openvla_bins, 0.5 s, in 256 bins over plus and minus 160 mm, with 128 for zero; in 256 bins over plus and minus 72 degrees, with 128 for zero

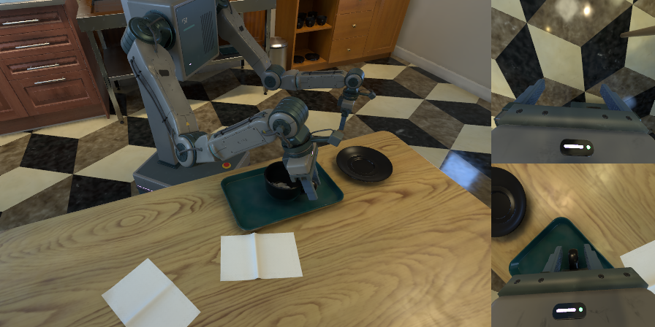R 171 61 724, 38 76 52, -31 64 -70, 42. L 458 -200 1349, 1 74 67, -41 61 -67, 110. Camera 1330, -2 -75 -67

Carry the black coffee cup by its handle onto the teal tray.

139 85 83 125 130 125 98 128 128 128 128 128 128 255
